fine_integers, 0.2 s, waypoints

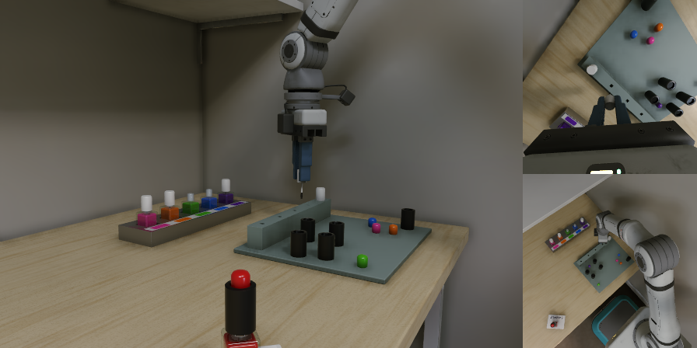R 597 -180 104, 0 0 -100, -75 66 0, 17. Camera 239 583 225, 50 -85 -14, -86 -51 1
59736,-18005,10400,12955,-28585,-54,1708

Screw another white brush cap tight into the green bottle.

63049,-16266,10695,14846,-27639,-62,0
